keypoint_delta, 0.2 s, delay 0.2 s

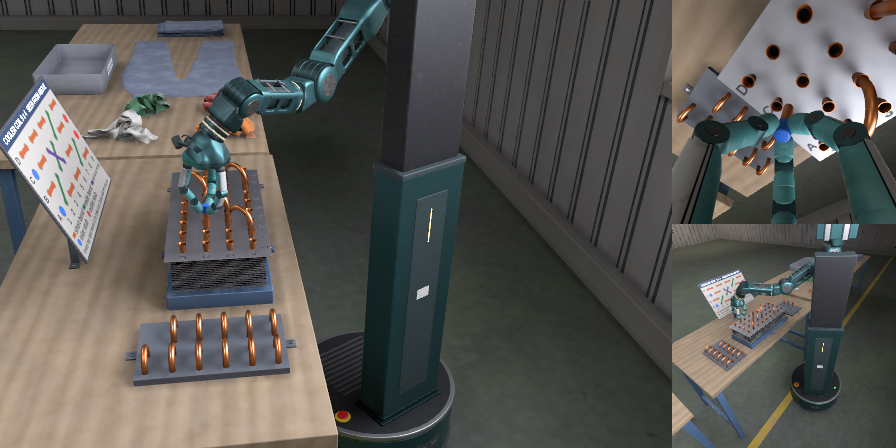R -254 650 1323, -5 99 -9, 92 8 38, 10, tips 0 -14 152, 11 7 152, -11 7 152. Base. Camera 869, 1 46 89, 100 -3 0

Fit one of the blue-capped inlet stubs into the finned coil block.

R498513480511501499491500493t500509496i488493493m512493493 B500500500
